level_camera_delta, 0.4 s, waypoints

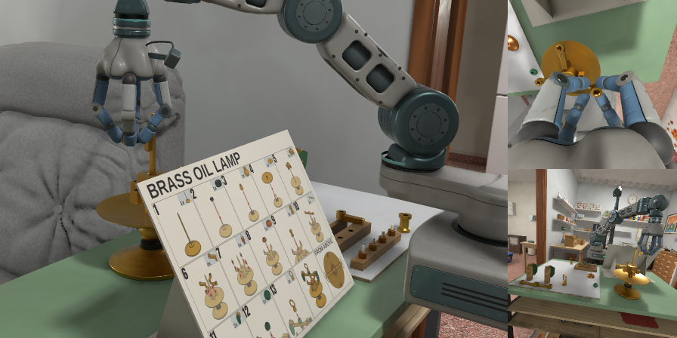R -194 235 1053, -1 100 0, -100 -1 -10, 21, tips 0 -19 157, 21 0 156, 0 21 157, -20 0 157. Base. Camera 498, 1 26 96, 100 -4 0

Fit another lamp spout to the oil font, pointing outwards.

R482553507500492501485t500509496i487500493m500485492r514500493
